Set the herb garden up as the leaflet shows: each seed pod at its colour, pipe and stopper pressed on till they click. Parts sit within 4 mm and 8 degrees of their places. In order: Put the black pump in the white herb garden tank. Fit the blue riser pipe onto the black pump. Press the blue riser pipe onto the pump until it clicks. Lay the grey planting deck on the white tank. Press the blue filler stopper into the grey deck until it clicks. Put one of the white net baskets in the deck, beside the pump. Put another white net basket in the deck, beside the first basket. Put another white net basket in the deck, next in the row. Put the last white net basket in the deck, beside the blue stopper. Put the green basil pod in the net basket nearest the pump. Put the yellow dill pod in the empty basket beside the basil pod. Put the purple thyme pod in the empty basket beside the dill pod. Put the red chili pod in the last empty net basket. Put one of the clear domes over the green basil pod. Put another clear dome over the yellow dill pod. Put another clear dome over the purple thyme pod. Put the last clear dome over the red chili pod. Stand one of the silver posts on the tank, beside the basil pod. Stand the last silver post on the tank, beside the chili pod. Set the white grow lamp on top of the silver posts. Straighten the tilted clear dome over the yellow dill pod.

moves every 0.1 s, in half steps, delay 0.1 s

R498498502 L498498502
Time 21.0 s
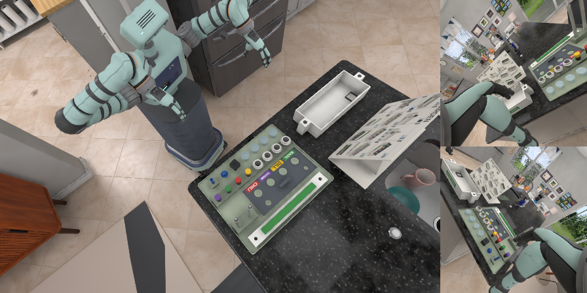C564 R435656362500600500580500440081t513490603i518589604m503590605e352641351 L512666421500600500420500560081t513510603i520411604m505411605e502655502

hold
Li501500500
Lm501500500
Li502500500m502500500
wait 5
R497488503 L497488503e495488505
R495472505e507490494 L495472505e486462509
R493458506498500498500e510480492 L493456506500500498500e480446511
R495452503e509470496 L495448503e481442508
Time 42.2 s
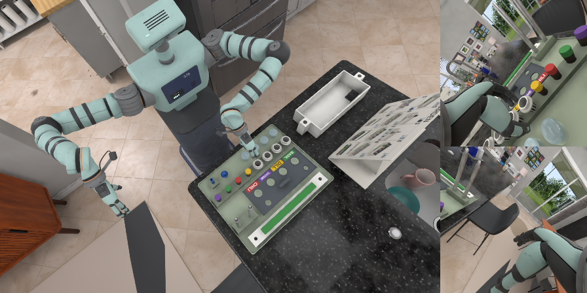C564 R388680291500600500543500410081t513490603i518589604m503590605e318653353 L498722344510599498443507582042t513489605i520434605m506434605e532657417

L414502451501530506500
L414502451501530506500
L412500452501532506500e451516453
L414500451501532506500e449518456
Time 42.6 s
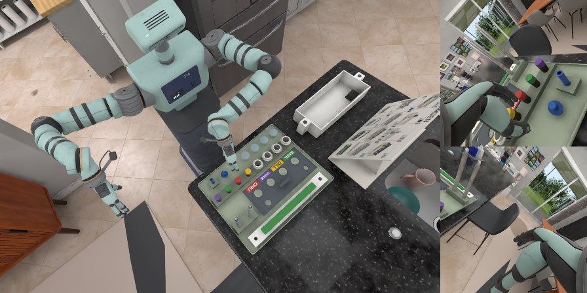C564 R388680291500600500543500410081t513490603i518589604m503590605e318653353 L478723333505600499464503593042t513489605i520434605m506434605e523661406

L418500452501530506500
L423500457501526506500
L442498468499520504500
L463498479498514502500
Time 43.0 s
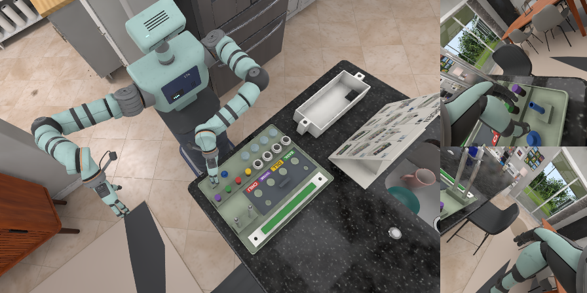C564 R388680291500600500543500410081t513490603i518589604m503590605e318653353 L460723322501600500484500599042t513489605i520434605m506434605e511665396

L482498492498508502500
hold
hold
hold
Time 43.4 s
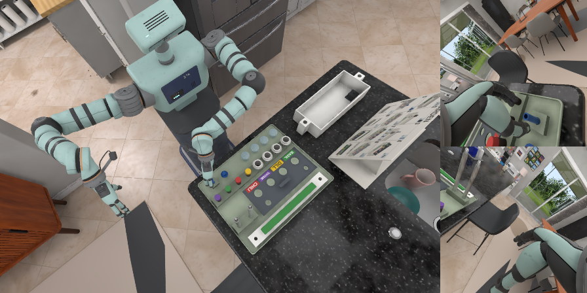C564 R388680291500600500543500410081t513490603i518589604m503590605e318653353 L456723320500600500489500599042t513489605i520434605m506434605e508667394

hold
hold
hold
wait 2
L503518505t500495500i500505500m499505500
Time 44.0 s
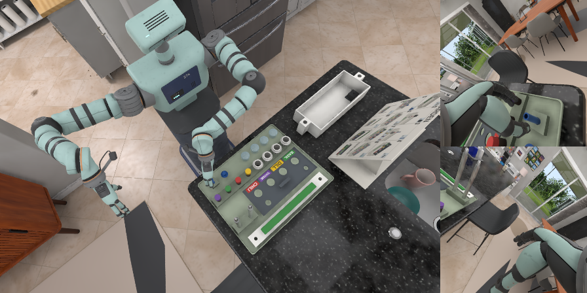C564 R388680291500600500543500410081t513490603i518589604m503590605e318653353 L456723320500600500489500599042t513489605i520434605m506434605e508667394

L503540505
L503542503t500495500i500505500m500505500
L503534503t500495500i500505500m500505500
L500518502500500500500t500495500i500505500m500505500
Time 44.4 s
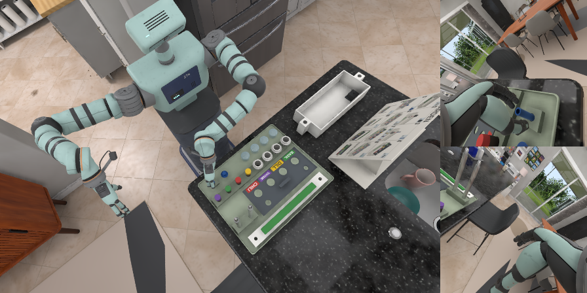C564 R388680291500600500543500410081t513490603i518589604m503590605e318653353 L457732320500600500489500599032t513484605i520439605m505439605e508672394

Lt500495500i500505500m500505500
Lt500495500i500505500m500505500
L501496504t500495500i500505500m500505500
Lt500495500i500505500m500505500
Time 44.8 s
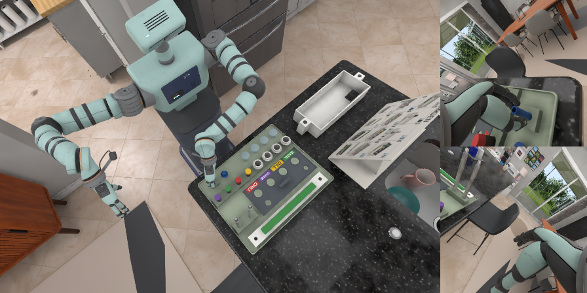C564 R388680291500600500543500410081t513490603i518589604m503590605e318653353 L457733320500600500489500599020t513478605i520445605m505445605e508674394

Lt500494500i500505500m500506500
Lt500494500i500505500
Lt500498500i500501500m500501500
Lt500495498i500503499m500502499
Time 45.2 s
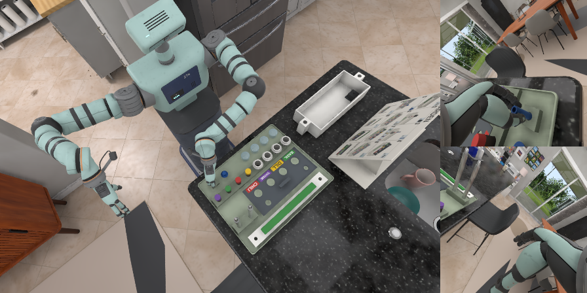C564 R388680291500600500543500410081t513490603i518589604m503590605e318653353 L457733320500600500489500599009t513472605i520450606m505451606e508674394

Lt501491497i499505498m500504498
Lt501489496i499506498m500505497
hold
Li499506498m500505498
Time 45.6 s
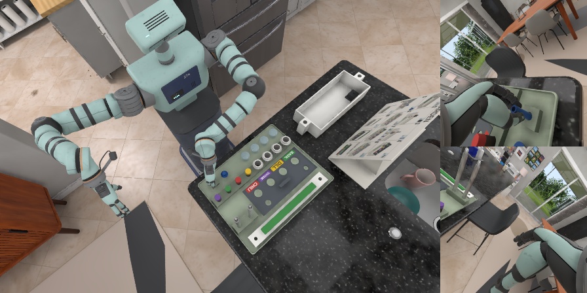C564 R388680291500600500543500410081t513490603i518589604m503590605e318653353 L457733320500600500489500599006t513470604i520451605m505452605e508674394

L501492504
L501472504
L503452505m499505498
L515442513500496500500
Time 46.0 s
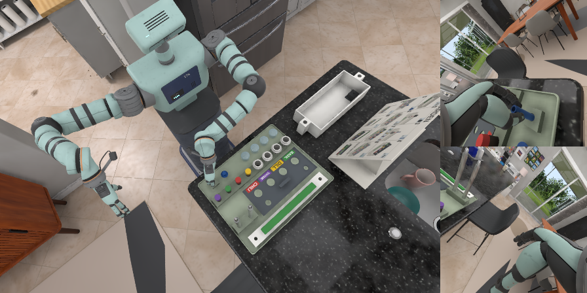C564 R388680291500600500543500410081t513490603i518589604m503590605e318653353 L457729320500600500489500599006t513470604i520451605m506452605e508672394

L531440522500492500500
L559456536500488500500
L582474550500484500500
L594486555502482500500
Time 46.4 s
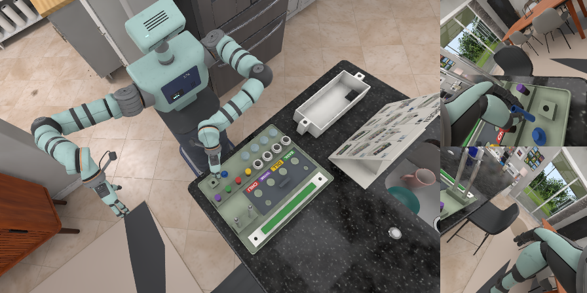C564 R388680291500600500543500410081t513490603i518589604m503590605e318653353 L467719326500600499482501598006t513470604i520451605m505453605e515664399

L594488555502480500500
L593488553502480500500
L592488556502482500500
L592488556502482500500e548480569
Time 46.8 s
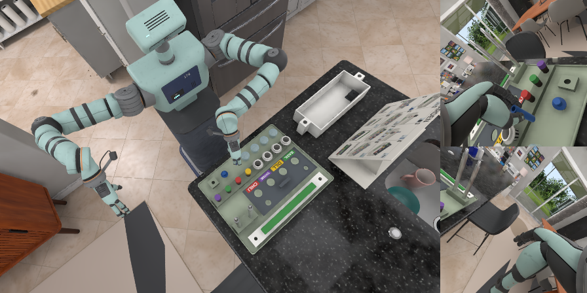C564 R388680291500600500543500410081t513490603i518589604m503590605e318653353 L487717338500600500468500595006t513470604i520451605m505453605e529661412

L594490555502482500500
L594488555500482500500
L594488555500482500500
L594488555502482498500
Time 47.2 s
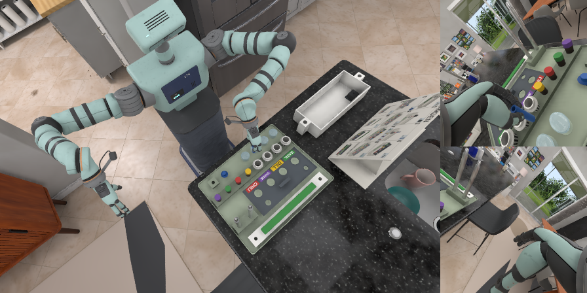C564 R388680291500600500543500410081t513490603i518589604m503590605e318653353 L508715350499600499455500589006t513470604i520451605m505453605e539657429

L593488553502482498500
L591488554502482500500
L591488554500482500500
L591488554500482500500
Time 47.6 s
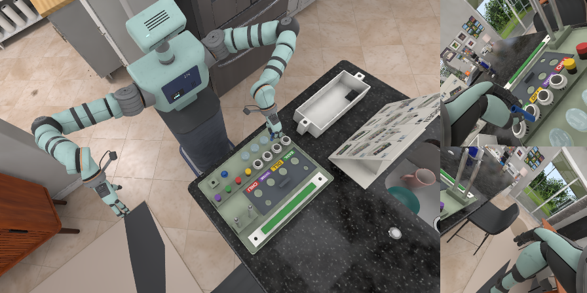C564 R388680291500600500543500410081t513490603i518589604m503590605e318653353 L528712362500600500443500582006t513470604i520451605m505453605e545657447

L591488554502482500500
L591488554502480498500
L591488554500478498500
L591490554500476500500
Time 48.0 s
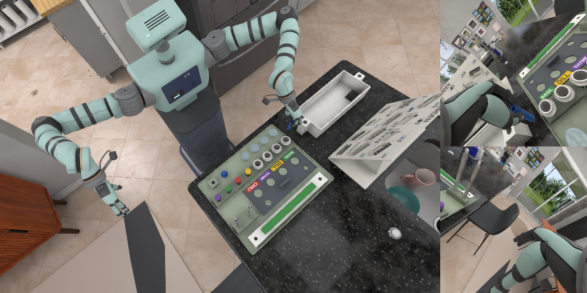C564 R388680291500600500543500410081t513490603i518589604m503590605e318653353 L549710374500600500432500573006t513470604i520451605m505453605e546656463

L594492555500476500500
L592494556500476500500e494496538
L591494554500478498500e494496530
L591494554502480498500e495500526
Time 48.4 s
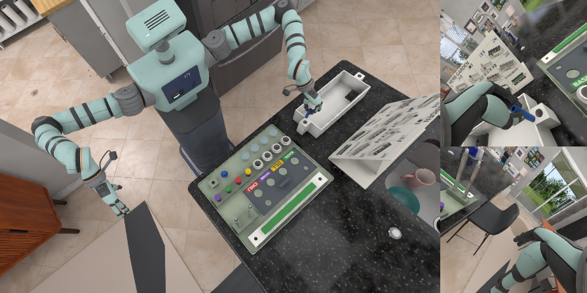C564 R388680291500600500543500410081t513490603i518589604m503590605e318653353 L570709386499600500420500559006t513470604i520451605m505453605e545656474

L591496554502482500500
L591496552500482498500
L591496552500482498500
L591496554500482498500
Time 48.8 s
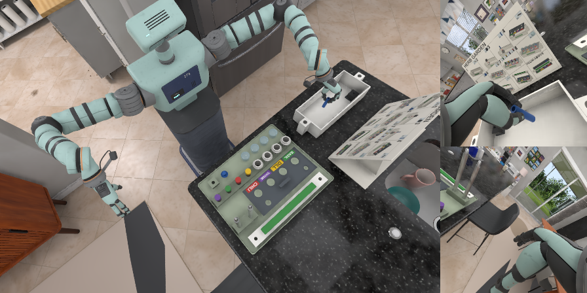C564 R388680291500600500543500410081t513490603i518589604m503590605e318653353 L590709398500600500412500547006t513470604i520451605m505453605e544657479

L591496554500482498500
L589496554500482498500
L589496552500482500500i499507497m500504498
L591496552502482500500
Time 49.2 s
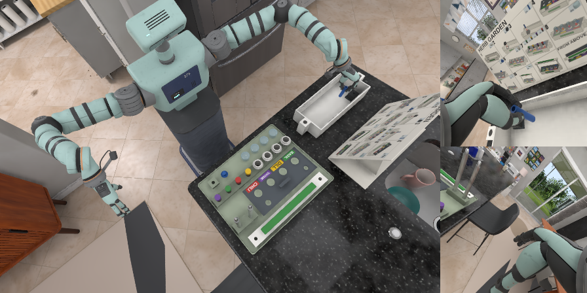C564 R388680291500600500543500410081t513490603i518589604m503590605e318653353 L611709410499600500406500535005t513470604i520451605m505453605e545659479

L589500550502482498500
L577516545500484498500e511520457
L561534536500486498500
L535540519
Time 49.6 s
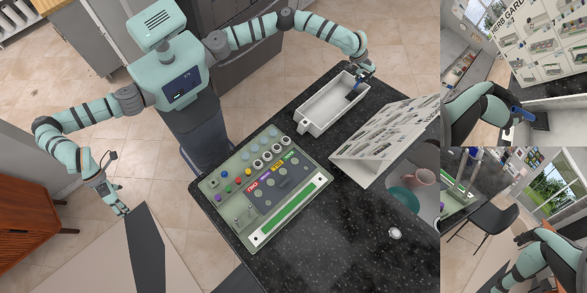C564 R388680291500600500543500410081t513490603i518589604m503590605e318653353 L630712421499600500403499523005t513470604i520452605m505453605e547663471

L509538504500496498500
L500522500500498498500
hold
hold
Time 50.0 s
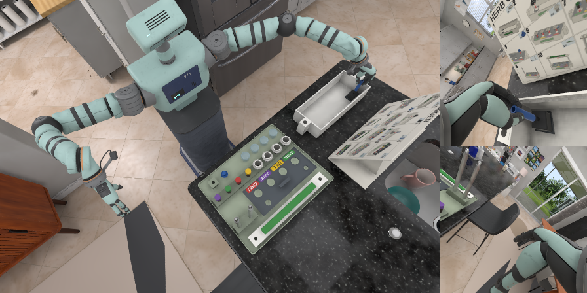C564 R388680291500600500543500410081t513490603i518589604m503590605e318653353 L633719423500600500402500520005t513470604i520452605m505453605e548667468

L496496499
hold
hold
L496498501502500498500
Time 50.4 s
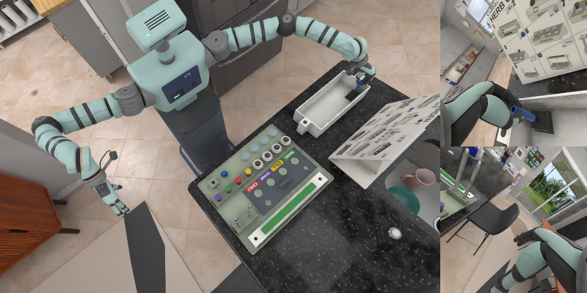C564 R388680291500600500543500410081t513490603i518589604m503590605e318653353 L633719422500600500402500520005t513470604i520452605m505453605e548667468

L496502499501500496500
L495502497499500496500
L496500499501500496500
L496500501
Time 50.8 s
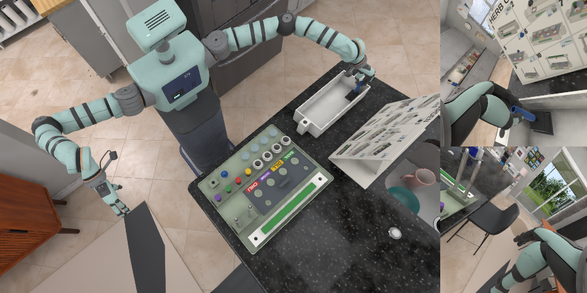C564 R388680291500600500543500410081t513490603i518589604m503590605e318653353 L632719422503600500402502520005t513470604i520452605m505453605e548667469

hold
L498498502
hold
Lt502490497i498506498
hold
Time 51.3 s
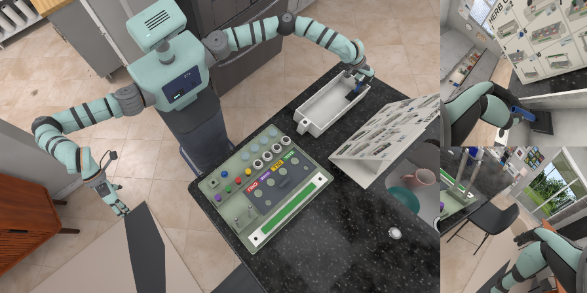C564 R388680291500600500543500410081t513490603i518589604m503590605e318653353 L632720422503600501402503520005t513470604i520452605m505453605e548667469

hold
hold
L496496501
hold
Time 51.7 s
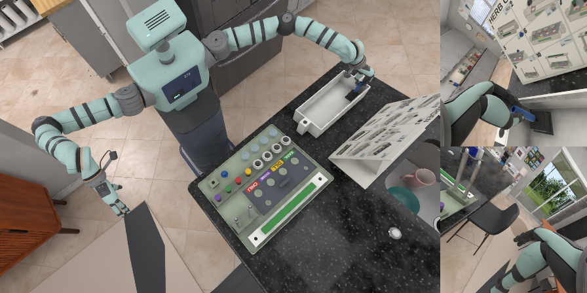C564 R388680291500600500543500410081t513490603i518589604m503590605e318653353 L632720422503600501402503520006t513471604i520452605m505453605e548667469

L496496501
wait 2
L498498500
L498502500
L498504500
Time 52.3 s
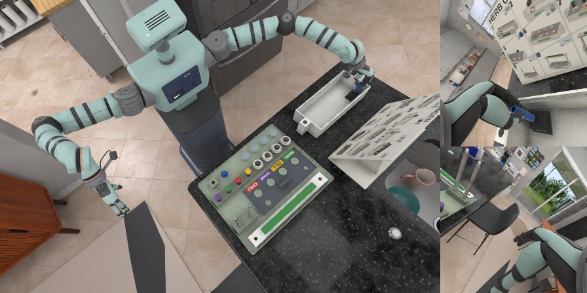C564 R388680291500600500543500410081t513490603i518589604m503590605e318653353 L632720421503600501402503520006t513471604i520452605m505453605e548667469

L498506502
L498506502
L497506503
hold
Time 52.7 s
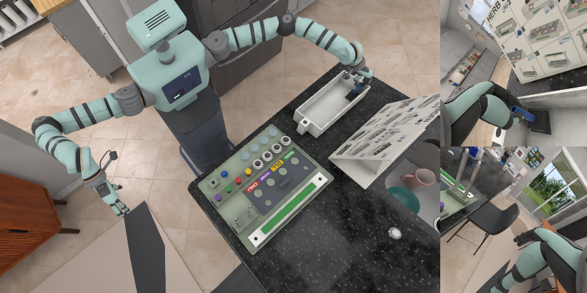C564 R388680291500600500543500410081t513490603i518589604m503590605e318653353 L632722421503600501402503520006t513471604i520452605m505453605e548667469

hold
L498496500
hold
Lt501493498i499505498m500502499
L498498500t500498500i500502500m500501500
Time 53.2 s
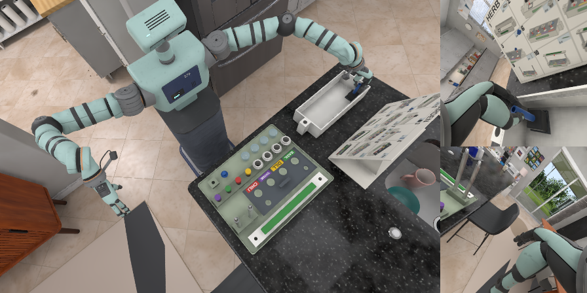C564 R388680291500600500543500410081t513490603i518589604m503590605e318653353 L632723422503600501402503520006t513471604i520452605m505453605e548668469

L498500502t500501500i500499500m500499500
Lt500501500i500499500m500499500
Lt500501500i500498500m500498500
L498486500t500502500i500497500m500497500
